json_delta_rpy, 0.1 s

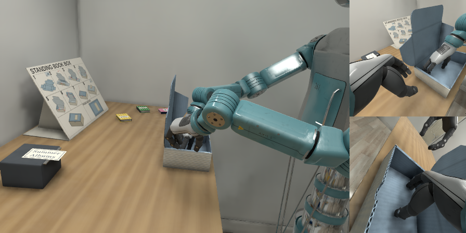R 574 17 18, 12 -6 -99, 44 90 0, 72, tips 15 3 124, 21 90 126, 4 91 125. L 571 187 126, -17 -47 -87, -92 39 -3, 39, tips 15 -20 124, 21 -74 126, 4 -74 126. Base. Camera 601 870 439, 2 -95 -32, -100 -5 8

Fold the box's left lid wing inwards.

{"right": {"position": {"x": -0.2, "y": 0.2, "z": -1.8}, "grip": 0.76}, "left": {"position": {"x": 9.1, "y": 1.8, "z": 0.9}, "rotation": {"roll": -2.0, "pitch": 0.7, "yaw": 3.2}}}
